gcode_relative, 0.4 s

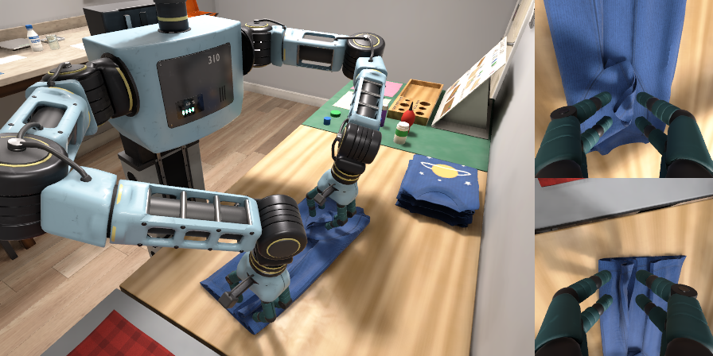R 438 -187 53, -23 1 -97, -97 3 23, 30, tips 18 -23 131, 19 23 131, -19 24 131, -19 -23 131. L 412 93 52, -23 2 -97, -97 4 23, 30, tips 19 23 131, 19 -23 131, -19 -23 131, -19 23 131. Base. Camera 686 -447 584, -52 62 -58, 76 65 0

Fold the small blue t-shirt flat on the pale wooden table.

T1 G91 G1 X-3.0 Y0.0 Z-8.1 A0.1 B0.6 C0.0 S29.7
T2 G91 G1 X-2.6 Y0.2 Z-9.2 A0.2 B0.8 C0.0 S30.3
